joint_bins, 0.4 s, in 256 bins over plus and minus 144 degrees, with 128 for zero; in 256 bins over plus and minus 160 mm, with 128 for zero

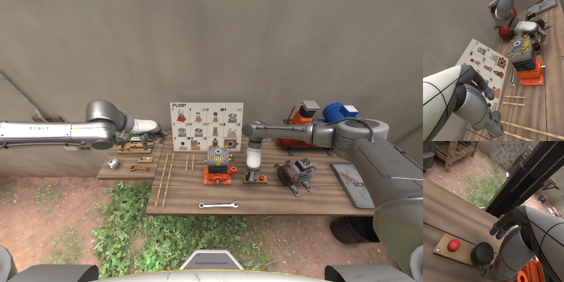R joints 62 41 -85 84 109 -83 -121, 528 -206 84, 0 0 -100, -98 17 0, 61, tips 12 12 134, 25 90 136, 7 90 135, -11 43 71. L joints 65 80 -86 129 61 -32 24, 549 235 278, 0 0 -100, -61 79 0, 13, tips 16 -30 122, 18 -72 123, 7 -47 80, -11 -43 71. Torso joints 845. Base. Head 0 49. Camera 135 1 781, 66 0 -75, 0 -100 0

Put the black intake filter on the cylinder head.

127 126 128 125 127 128 126 150 128 128 128 128 128 128 128 128 128 128 128 128 128 128 128 128 128 128 128 34 128 128 128 128 128 128 128 128 128 128 128 128 128 128 128 128 128 128
